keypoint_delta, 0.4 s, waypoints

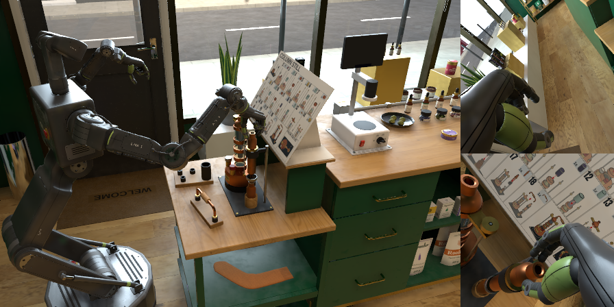R 80 724 1398, 3 100 -1, 81 -2 59, 35, tips 16 22 125, 23 72 126, 6 72 125, -10 41 64, -22 40 58. L -454 691 1935, 16 98 8, -89 18 -42, 31, tips 15 -15 124, 15 -78 125, 6 -43 74, -10 -40 66, -21 -39 59. Base. Camera 1074, 0 50 86, 100 1 0

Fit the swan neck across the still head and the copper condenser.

R446499539502500499497502489t500500500i500500500m500500500r500499501l501500501 L500500500t500500500i500499500m500500499r500500500l500500500 B500500500
